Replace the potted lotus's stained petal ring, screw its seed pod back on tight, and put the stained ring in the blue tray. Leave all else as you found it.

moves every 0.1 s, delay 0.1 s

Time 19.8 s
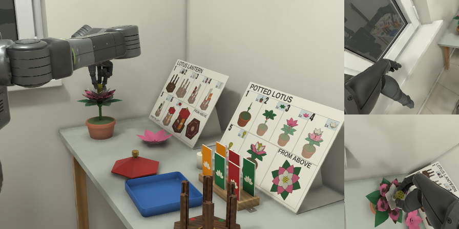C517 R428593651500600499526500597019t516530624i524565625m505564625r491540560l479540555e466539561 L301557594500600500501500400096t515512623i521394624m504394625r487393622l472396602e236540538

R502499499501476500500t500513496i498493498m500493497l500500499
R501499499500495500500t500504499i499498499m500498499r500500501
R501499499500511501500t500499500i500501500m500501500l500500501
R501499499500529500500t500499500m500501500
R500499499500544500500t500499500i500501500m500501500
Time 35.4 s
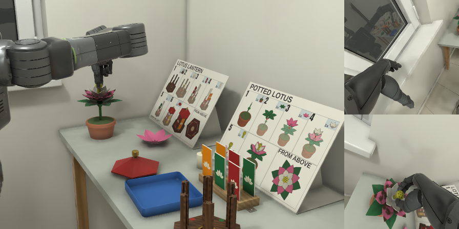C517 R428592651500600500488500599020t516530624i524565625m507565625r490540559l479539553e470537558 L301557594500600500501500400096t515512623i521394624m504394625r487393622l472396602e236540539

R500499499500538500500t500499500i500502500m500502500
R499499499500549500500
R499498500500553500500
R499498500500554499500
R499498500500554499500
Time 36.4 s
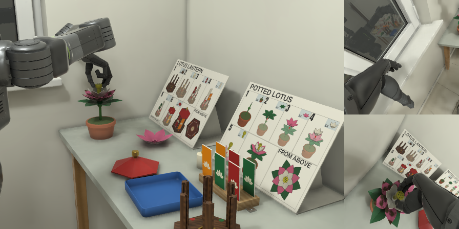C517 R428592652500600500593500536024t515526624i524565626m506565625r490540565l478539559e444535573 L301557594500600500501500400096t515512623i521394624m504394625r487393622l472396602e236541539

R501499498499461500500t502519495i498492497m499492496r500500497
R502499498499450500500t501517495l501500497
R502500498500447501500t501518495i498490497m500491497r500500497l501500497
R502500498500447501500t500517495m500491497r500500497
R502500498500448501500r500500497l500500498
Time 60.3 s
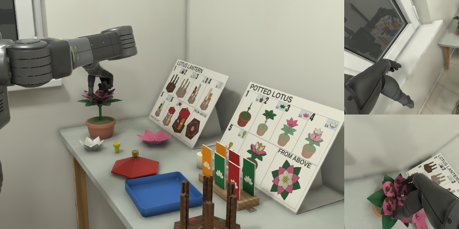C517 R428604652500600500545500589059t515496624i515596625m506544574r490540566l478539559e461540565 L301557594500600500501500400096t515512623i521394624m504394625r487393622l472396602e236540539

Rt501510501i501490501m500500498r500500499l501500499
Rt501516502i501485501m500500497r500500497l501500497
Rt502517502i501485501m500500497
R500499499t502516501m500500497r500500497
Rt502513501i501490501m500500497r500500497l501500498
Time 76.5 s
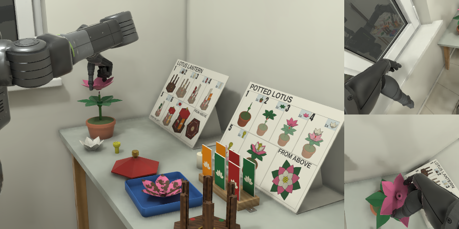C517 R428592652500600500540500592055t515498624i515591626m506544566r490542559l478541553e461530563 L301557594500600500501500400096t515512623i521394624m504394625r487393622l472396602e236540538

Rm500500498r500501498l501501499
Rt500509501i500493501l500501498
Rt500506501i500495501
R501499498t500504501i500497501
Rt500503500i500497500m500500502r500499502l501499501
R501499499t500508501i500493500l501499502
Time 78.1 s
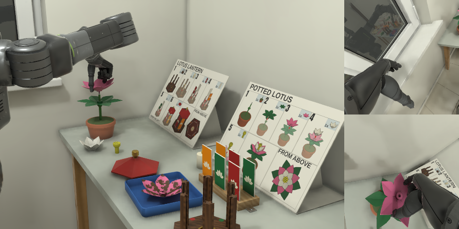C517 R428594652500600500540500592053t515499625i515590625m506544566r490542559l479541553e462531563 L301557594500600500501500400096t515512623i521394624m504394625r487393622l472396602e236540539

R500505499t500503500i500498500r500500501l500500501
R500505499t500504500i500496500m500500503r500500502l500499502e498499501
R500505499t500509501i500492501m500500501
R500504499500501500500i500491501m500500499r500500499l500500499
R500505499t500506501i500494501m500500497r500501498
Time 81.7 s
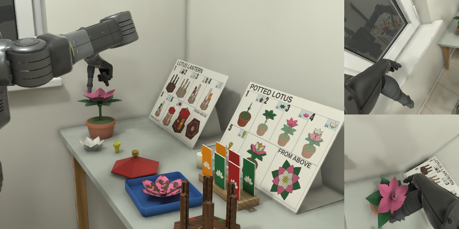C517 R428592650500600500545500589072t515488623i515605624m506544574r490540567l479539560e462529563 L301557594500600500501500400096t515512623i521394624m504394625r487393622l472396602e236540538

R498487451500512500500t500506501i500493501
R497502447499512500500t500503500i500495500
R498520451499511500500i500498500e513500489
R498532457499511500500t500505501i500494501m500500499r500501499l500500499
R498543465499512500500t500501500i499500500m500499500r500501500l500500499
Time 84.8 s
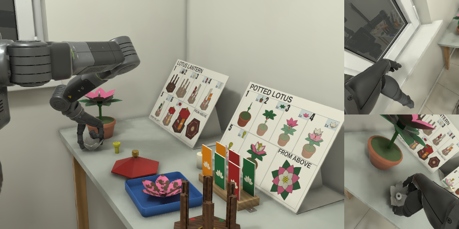C517 R425640614500600500582500557039t515509624i515583625m506543574r490540566l478539560e462550564 L301557594500600500501500400096t515512623i521394624m504394625r487393622l472396602e236540539

Rt501514499i501485499
Rt501515499i501485498m500500497r500500497l501501497
Rt500511499i501489499m500500497r500500497l501500497
R501494499t500506500i500494500m500500497l500500498e499494501
R501486499t500504500i500495500m500500497r500500497l500500498
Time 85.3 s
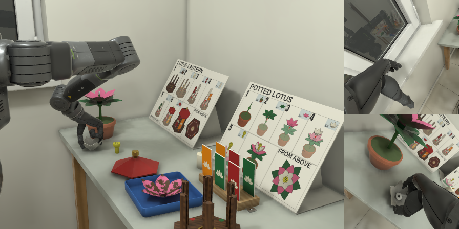C517 R425640614500600500582500557035t515512624i515579625m506544569r490540561l479540555e462550564 L301557594500600500501500400096t515512623i521394624m504394625r487393622l472396602e236540539

R500474500t500503500i500496500m500500497r499501498l500501499
R500461500t501502500i501497500m500500499r499501500
R501450501500499500500i501498500m500500501r500501502l500500501
R501444503500498500500t500502500m500500503l500500502
R501443506500498500500i500498500m500500503r500500503l500499502
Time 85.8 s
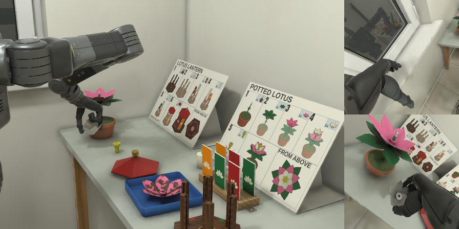C517 R426622614500600500581500558037t515510624i515580626m506544568r490541560l479540555e465541562 L301557594500600500501500400096t515512623i521394624m504394625r487393622l472396602e236540538

R500443509499498500500m500500503l500499502
R501444513499498500500t500503500i500497500
R501446518t501505500i500496500m500501500l501500500
R502449525500498500500i500495499m500500498r500500499l501501499
R502454533r500500498
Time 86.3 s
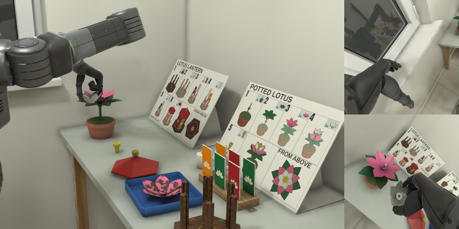C517 R426594622500600500579500561037t515510624i515580626m506544570r490541563l479539557e467528559 L301557594500600500501500400096t515512623i521394624m504394625r487393622l472396602e236540538

R502466541500498500500t500503500i500497500e481487510
R502480550i500498500r500501500e473493516
R503497552501498500500t500502500m500500501r500500501e471503519
R503514547501498499500i500498500m500500502l500499501e472514519
R503523534r500499501e478520516
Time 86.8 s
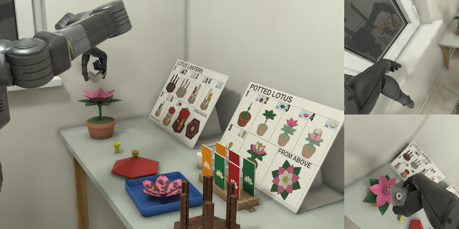C517 R427583645499600499577501563036t515510624i515580625m506543569r490541562l479540556e457523565 L301557594500600500501500400096t515512623i521394624m504394625r487393622l472396602e236540539

R501523517r500500501e488517509
R501517505l500500501e495509504
R502508500t500503500i501497500e500504500
Ri501496500
Rm500500499r500500499l501500499
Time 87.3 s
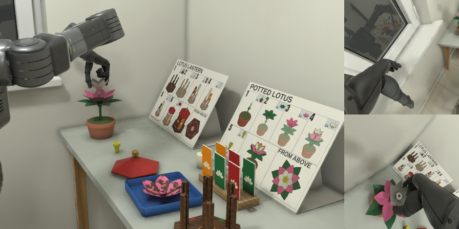C517 R428592652500600500577500564036t515510624i515580625m506543571r490541563l478539557e450529569 L301557594500600500501500400096t515512623i521394624m504394625r487393622l472396602e236540538

hold
Ri500497500
R500499499
Rt500502500i500498500m500500501
R500500499r500500501l500500501
R500502498
R500504498
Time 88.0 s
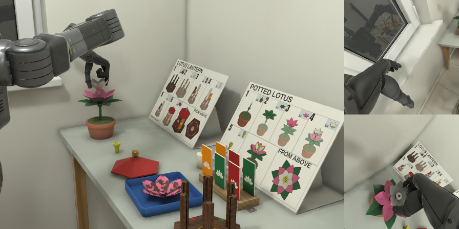C517 R427592652500600500577500564037t515510624i515580626m506543571r490541562l479539556e450530569 L301557594500600500501500400096t515512623i521394624m504394625r487393622l472396602e236540538

R500505499t500503500i500497500
R501505499
R501505499
R501505499l500500499
R500505499
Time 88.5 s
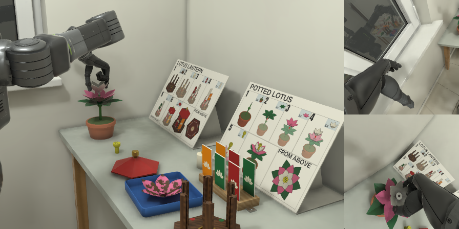C517 R427595652500600500577500564036t515510624i515580626m506543571r490541563l479539557e450531570 L301557594500600500501500400096t515512623i521394624m504394625r487393622l472396602e236540538

R500505499t500502500i500498500
R500505499
R500505499l500500501
R500505499
R501505499
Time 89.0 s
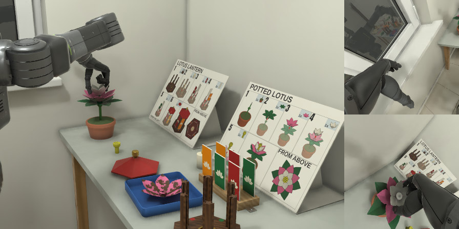C517 R427598652500600500577500564037t515510624i515580626m506543571r490541563l479539557e450532570 L301557594500600500501500400096t515512623i521394624m504394625r487393622l472396602e236540538

R501504499t500504500i500496500l501500500
Rt500503500m500500499r500500499l501500499
R500500499i500497500
Rt500502500
Ri500498500m500500501
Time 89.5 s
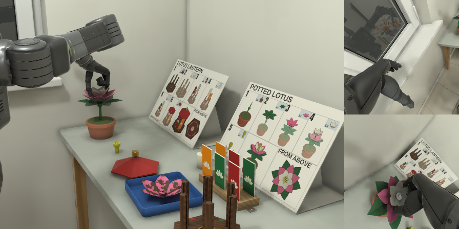C517 R427600652500600500577500564036t515511624i515580626m506543570r490541563l479539557e450533570 L301557594500600500501500400096t515512623i521394624m504394625r487393622l472396602e236540538

Rt500501500r500500501l500500501
hold
Ri500499500
hold
R500498499t500499500i500501500r500500499l500500499
Ri500501500
R501497499t500498500i500502500
R501497499t500497500i500502500
R501496499t500494500i500507500r500500501l500500501
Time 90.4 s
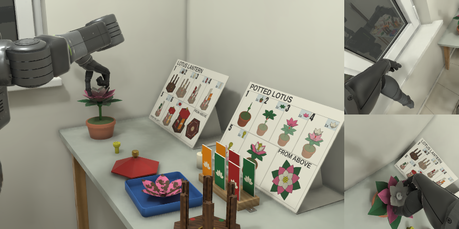C517 R427599652500600500577500564039t515509624i515582626m506543571r491540562l479539556e450533570 L301557594500600500501500400096t515512623i521394624m504394625r487393622l472396602e236540538

R500496498t500490500i500511500m500500502r500500502l500500502
R500495499t500493500
R501488499m500500502r500500502l500500502
R501480499
R501476499m500500501
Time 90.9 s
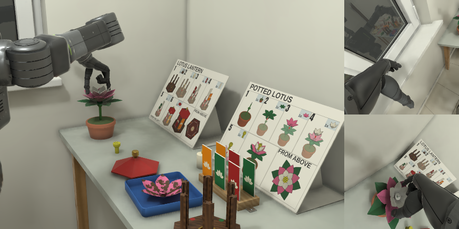C517 R427596652500600500577500564054t515500624i515593626m506543573r491540565l478539559e450532570 L301557594500600500501500400096t515512623i521394624m504394625r487393622l472396602e236540538

R501478499
R501485499r500500501
hold
hold
hold
Ri501500500m500500501
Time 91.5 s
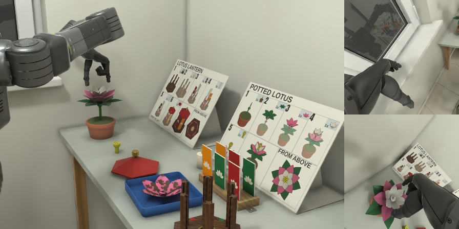C517 R427589652500600500577500564054t515500624i515594626m506543574r491540566l478539559e450528569 L301557594500600500501500400096t515512623i521394624m504394625r487393622l472396602e236540538

Rt500497500i503504500m499501512
Rt500493500i506508500m498513534
Rt500490499i506511499m499544547
Rt501491498i506508498m501558537
Rt501495499m502548516
Rm501525502
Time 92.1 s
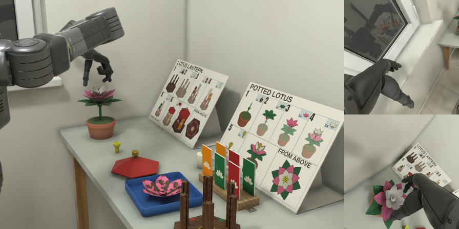C517 R427589652500600500577500564087t515490624i522604625m505581623r491540566l478539559e450528569 L301557594500600500501500400096t515512623i521394624m504394625r487393622l472396602e236540538

Rt500499500i501503499m500509499
hold
R501498498t500503501i500499500m500497500
R504494492500498500500t500508501i500493500m500491500
R508490484500496501500t500511501i500490500m500487500
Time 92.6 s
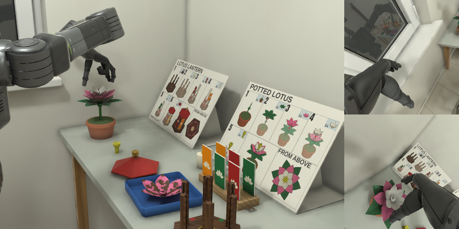C517 R427589652500600500577500564096t515488623i523602625m506605625r491540566l478539559e450528569 L301557594500600500501500400096t515512623i521394624m504394625r487393622l472396602e236540538

R514492471500493501500t500512500m500488500
R520498459500491500500t500512500i500491499m500488500
R524506452500489500500t499513500i500489500m500488500
R525512451500489500500t500514500i500488500m500488500
R523519452499489500500t500512500i500488500m500488500
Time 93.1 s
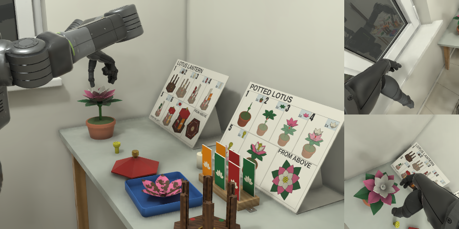C517 R435587636500600500568499573065t515506624i523587625m506586625r491540566l478539559e468526557 L301557594500600500501500400096t515512623i521394624m504394625r487393622l472396602e236540538

R521525454499489500500t501500500i501500500m501500500
R520532457499489501500t500504500i500498500m500498500r499500499
R518537461500489501500t499500500i500497500m500498500r499500500e527516464
R515543468500489500500t499504500m500495500
R512547474500489500500t500501500i500499500m500499500
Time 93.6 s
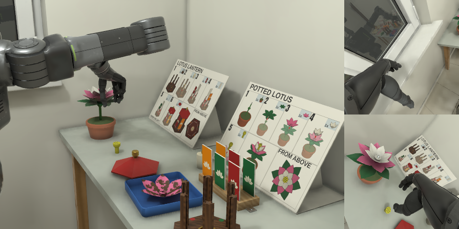C517 R446602614500600500552500585046t515516624i524578626m506577625r490540566l478539559e487533538 L301557594500600500501500400096t515512623i521394624m504394625r487393622l472396602e236540539

R508550482499489500500t501506499i500498499m500498499r500500499
R505547489500490500500t500501500i500498500m500498500r501500500l501500500
R502538494500493500500t500502500i500498500m500499500
R501524498t500506500i500496500m500496500r500500499l501500499
R500511500t500502500i500499500m500499500r499500500l500500501
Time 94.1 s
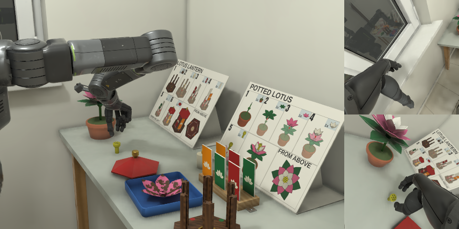C517 R450625606500600500537500593039t515519624i523574625m506574625r490540566l479539559e490542532 L302557594500600500501500400096t515512623i521394624m504394625r487393622l472396602e236540539

Rt500499500m500500501l500500501
Rt500497500m500502500r500500501l500500501
Ri500501500m500501500
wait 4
R499499500
hold
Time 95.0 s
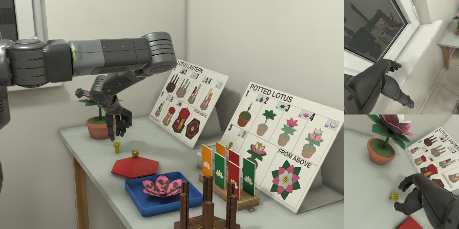C517 R450628606500600500536500593038t515520624i524573625m506573625r490540566l479539560e490543533 L302557594500600500501500400096t515512623i521394624m504394625r487393622l472396602e236540539

hold
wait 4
R499505500
R499511500
R499515499
R500515499t500502500i500498500m500498500
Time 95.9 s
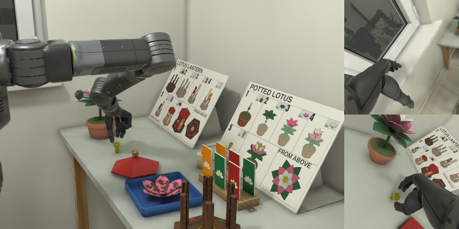C517 R449631606500600500536500593038t515520624i524573625m506573625r490540566l479539560e489544534 L301557594500600500501500400096t515512623i521394624m504394625r487393622l472396602e236540539

R500511500t500508500i500492500m500492500
R500507500t500503500i500497500m500498500
Rt500506499i500498499m500498499r500500499l500500499
R500500499t500501500i500498500m500498500r500500499l501500500
Rt500503500i500496500m500496500r500500499l501500500
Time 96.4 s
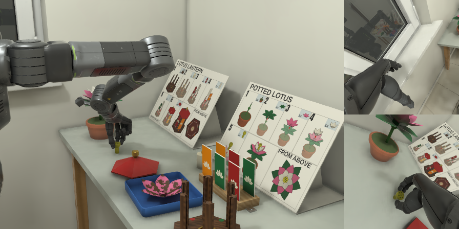C517 R449636606500600500536500593029t515525624i524569625m506569625r490540566l479539560e488546536 L302557594500600500501500400096t515512623i521394624m504394625r487393622l472396602e236540539

Ri500497501r500500501
Rt500503500i500496500m500496500
Ri500499500m500499500
Rt501510497i499496498m500496498r500500498l500500498
Rt501517495i499493497m500493497r500500497
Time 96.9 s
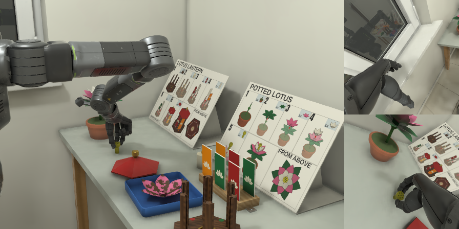C517 R449636606500600500536500593023t515527624i524565626m506565625r490540566l479539560e489546535 L301557594500600500501500400096t515512623i521394624m504394625r487393622l472396602e236540539

Rt501518494i499491497m500492496l500500497
Rt501517495m500491497r500500497l501500497
Rr500500497
R500495499m499491497r500500497l501501498
R500488499r500500497l500500498
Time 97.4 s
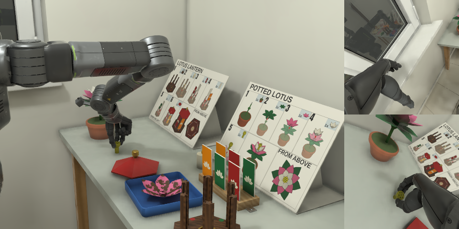C517 R449636606500600500536500593020t516529624i524564625m507565625r490540562l479539556e489546535 L301557594500600500501500400096t515512623i521394624m504394625r487393622l472396602e236540539

R499476500500498500500
R498464501500495500500r500501497l500500498
R498454503500493500500
R497449506500492500500
R495447510500491500500r499501498l500501499
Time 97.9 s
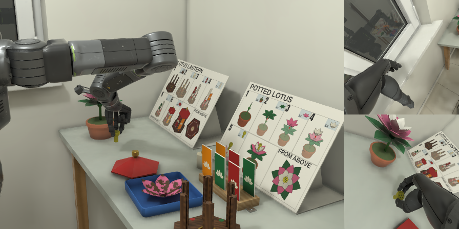C517 R449623607500600500531500595020t516530624i524564625m506565625r490541558l479540553e491542530 L302557594500600500501500400096t515512623i521394624m504394625r487393622l472396602e236540539

R492447515500490500500e500482497
R490450520500490500500e496481505
R488451525500490500500r500502499l500501499
R486456529499490500500
R483459534500490500500
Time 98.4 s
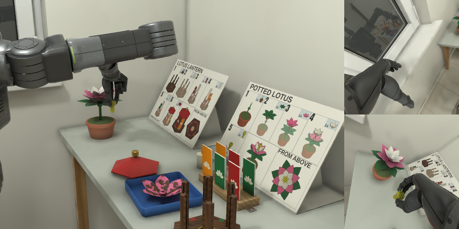C517 R445597615500600500515500599020t516530624i524564625m506565625r490542556l478541552e491533530 L302557594500600500501500400096t515512623i521394624m504394625r487393622l472396602e236540539

R481466539500490500500
R480472541501490500500
R479479544501490500500
R478485546501491500500e468492537
R479496543500491500500e468497534
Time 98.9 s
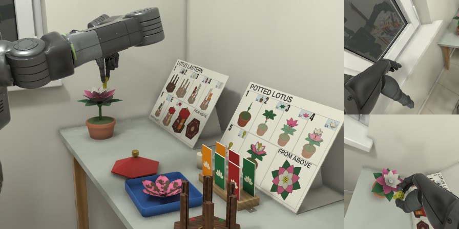C517 R436581635500600500496500600020t516530624i524564625m506565625r490543556l478542551e480526545 L301557594500600500501500400096t515512623i521394624m504394625r487393622l472396602e236540539

R482509537500492500500
R488518525501494500500
R495521511
R500515502
R501508498
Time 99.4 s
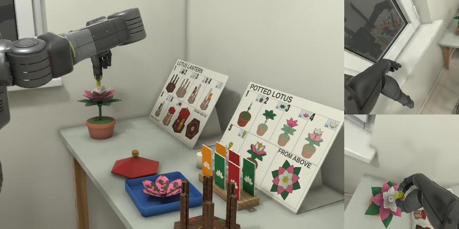C517 R428585652500600499484501599020t516530624i524564625m506565625r490543556l478542551e468528558 L301557594500600500501500400096t515512623i521394624m504394625r487393622l472396602e236540539

hold
hold
hold
hold
hold
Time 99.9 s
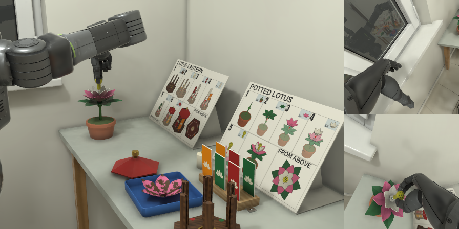C517 R428588652500600500485500599020t516530624i524564625m506565625r490543556l478542551e468529558 L301557594500600500501500400096t515512623i521394624m504394625r487393622l472396602e236540538

hold
hold
hold
R501498498
hold
hold
R500499499
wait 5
R500499499t500517495
R500501499
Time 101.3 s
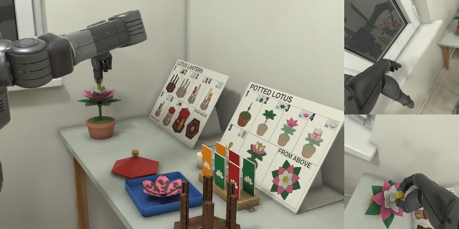C517 R428588651500600500485500599020t516530624i524564625m506565625r490543556l478542551e468529558 L301557594500600500501500400096t515512623i521394624m504394625r487393622l472396602e236540539

R500503499
R500504498
R500505498
R500505499
R500505499
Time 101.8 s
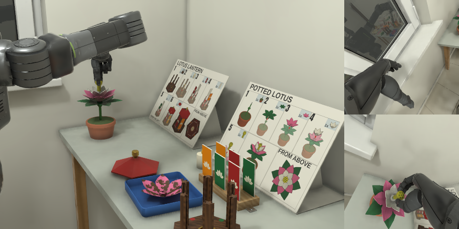C517 R428590651500600500485500599020t515530624i524564625m506565625r490543556l478542551e468530558 L301557594500600500501500400096t515512623i521394624m504394625r487393622l472396602e236540539

R500504499
R501503499
hold
hold
hold
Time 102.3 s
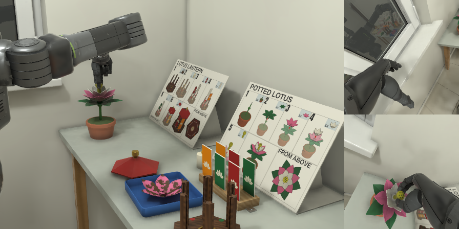C517 R428592651500600500485500599020t515530624i524564625m506565625r490543556l478542551e468531558 L301557594500600500501500400096t515512623i521394624m504394625r487393622l472396602e236540539

hold
R501499499500507500500
R501499499500515500500
R500500499500529500500e491500507
R499500499500542500500
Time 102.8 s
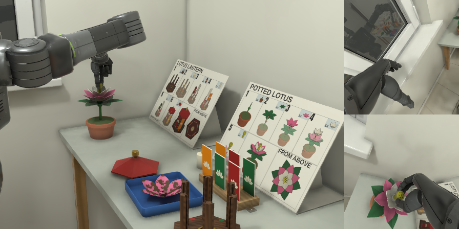C517 R428592651500600500499500600020t515530624i524564625m506565625r490543556l478542551e467530559 L301557594500600500501500400096t515512623i521394624m504394625r487393622l472396602e236540538

R499500499500551500500
R500499499500555500500
R500499499500558499500
R499499499500559499500
R499499499500549499500
